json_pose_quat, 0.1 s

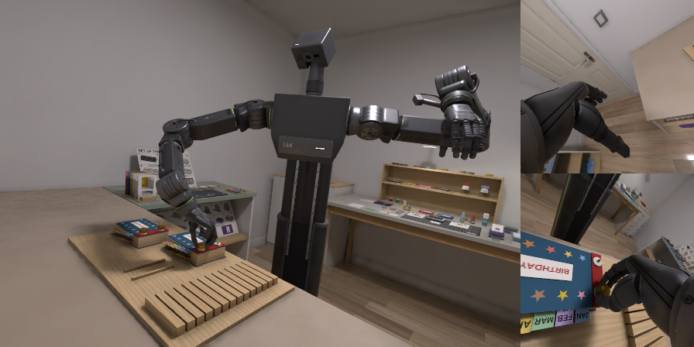R 384 -243 76, 1 -1 -100, -53 85 -1, 19, tips 12 24 104, 20 55 105, 5 56 105, -8 35 48, -18 34 43. L 396 360 419, 0 0 -100, -100 0 0, 81, tips 13 10 103, 18 -89 104, 3 -90 105, -11 -90 102, -24 -88 86. Base. Camera 1102 125 400, -95 -27 -12, -29 95 10
{"right": {"position": [0.384, -0.243, 0.076], "rotation": [0.003, -0.275, 0.961, -0.005], "gripper": 0.019, "thumb": [0.012, 0.024, 0.104], "index": [0.020, 0.055, 0.105], "middle": [0.005, 0.056, 0.105], "ring": [-0.008, 0.035, 0.048], "little": [-0.018, 0.034, 0.043]}, "left": {"position": [0.396, 0.360, 0.419], "rotation": [0.001, 0.707, -0.707, 0.000], "gripper": 0.081, "thumb": [0.013, 0.010, 0.103], "index": [0.018, -0.089, 0.104], "middle": [0.003, -0.090, 0.105], "ring": [-0.011, -0.090, 0.102], "little": [-0.024, -0.088, 0.086]}, "base": [0.000, 0.000, 0.000]}

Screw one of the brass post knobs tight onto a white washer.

{"right": {"position": [0.383, -0.243, 0.076], "rotation": [0.002, 0.023, 1.000, -0.003], "gripper": 0.004, "thumb": [0.012, 0.033, 0.102], "index": [0.019, 0.051, 0.104], "middle": [0.005, 0.052, 0.104], "little": [-0.018, 0.035, 0.042]}, "left": {"position": [0.395, 0.360, 0.419], "rotation": [0.000, 0.707, -0.707, -0.001]}}
